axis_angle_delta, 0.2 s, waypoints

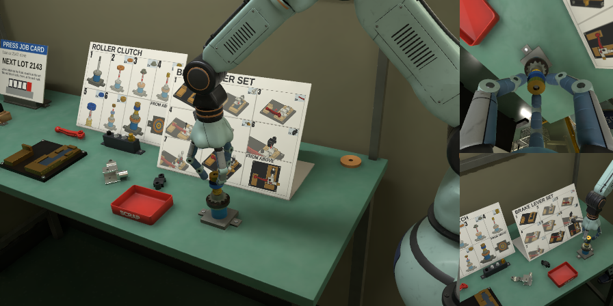R 495 138 131, 1 0 -100, -86 -51 -1, 36, tips 0 -26 147, 22 13 146, -22 13 146. Base. Camera -124 800 714, 56 -65 -50, -78 -62 -7

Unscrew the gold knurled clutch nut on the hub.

position: 0.0 0.0 0.0; rotation: -0.01 0.00 -1.00 0.8; gripper: 3.6; thumb: 0.0 0.0 0.0; index: 0.0 -0.1 0.0; middle: 0.0 0.0 0.0
base: 0.0 0.0 0.0
